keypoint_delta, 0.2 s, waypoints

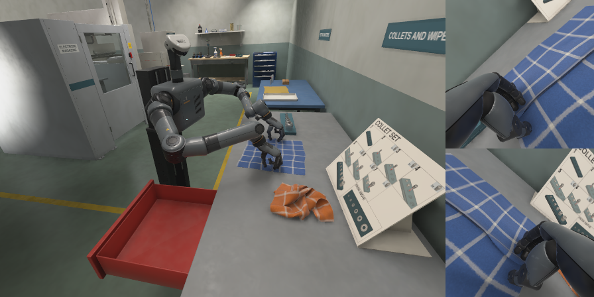R 210 564 841, 0 100 1, 97 0 -24, 30, tips 17 20 124, 25 68 125, 6 65 124, -13 40 67. L 296 564 1129, 0 100 -1, -94 1 34, 31, tips 16 -20 124, 25 -68 125, 6 -67 124, -13 -40 67. Base. Camera 1430, -2 48 88, 100 5 0

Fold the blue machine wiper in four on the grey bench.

R501505499507500497488501502t500506500i499494500m500495500r500500500 L502505500506501499489501505t500495500i499507500m500504501r500500500 B500500500
